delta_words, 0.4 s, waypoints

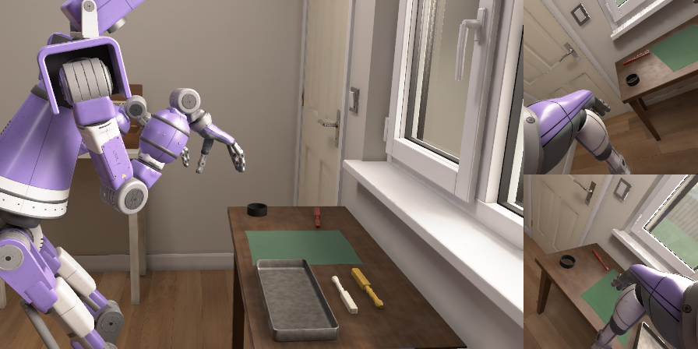R -109 364 1484, 0 100 0, 92 0 39, 96, tips 15 -12 123, 21 106 124, 4 106 125, -13 107 122. L -299 426 1768, 0 100 0, -92 0 -39, 96, tips 15 12 123, 21 -106 124, 4 -106 125, -13 -107 122. Base. Camera 584, 1 25 97, 100 -3 0

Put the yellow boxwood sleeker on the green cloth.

R right 0 tipaway 0 L right 0 B510500481
